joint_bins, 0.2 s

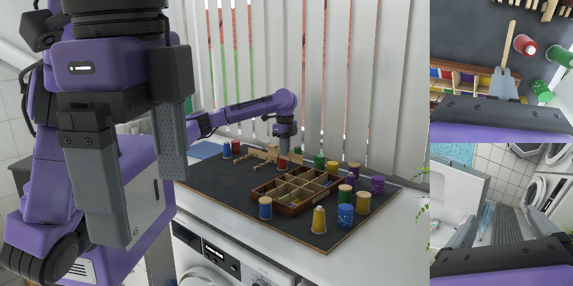R joints 162 -8 -52 59 86 -154 25, 403 -409 494, 0 0 -100, 0 100 0, 94. L joints 111 97 81 80 -50 -127 -3, 369 665 113, -1 1 -100, 51 86 0, 3. Torso joints 741. Base. Camera 546 -631 622, -32 89 -33, 95 31 -7

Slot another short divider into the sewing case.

128 128 128 128 128 128 128 255 124 104 122 119 129 141 136 0 128 128 128 128
